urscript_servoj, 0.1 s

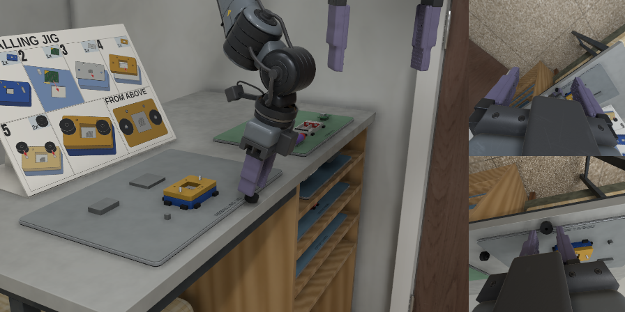R joints 3 28 -52 83 -35 -73 -5, 259 -212 38, -1 -28 -96, 100 0 -1, 34. L joints 5 -2 -36 104 9 -108 64, 387 17 285, 0 -2 -100, 60 -80 2, 94. Torso joints 698. Camera 1027 178 382, -83 -46 -32, -49 87 0
servoj([0.0542, 0.4844, -0.9099, 1.4494, -0.6163, -1.2749, -0.0786]) # right
rq_move(163) # right
servoj([0.0910, -0.0306, -0.6198, 1.8064, 0.1516, -1.8922, 1.1226]) # left
rq_move(0) # left
set_torso([0.698])

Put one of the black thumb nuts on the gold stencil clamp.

servoj([0.0814, 0.4794, -0.9591, 1.3918, -0.5715, -1.2217, -0.0903]) # right
